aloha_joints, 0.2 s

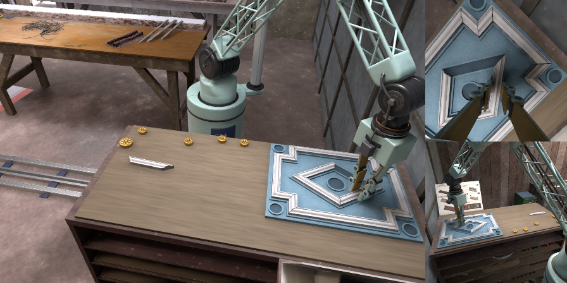R joints -18 35 98 0 47 -80, 771 242 56, 0 0 -100, 99 14 0, 24. Torso joints 24. Base. Camera 1277 -378 786, -74 21 -64, 26 96 1
[-0.314, 0.603, 1.717, 0.003, 0.825, -1.399, 0.14, 0.024, 0.000, 0.000, 0.000]

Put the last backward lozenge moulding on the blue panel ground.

[-0.314, 0.606, 1.720, 0.003, 0.818, -1.400, 0.09, 0.024, 0.000, 0.000, 0.000]
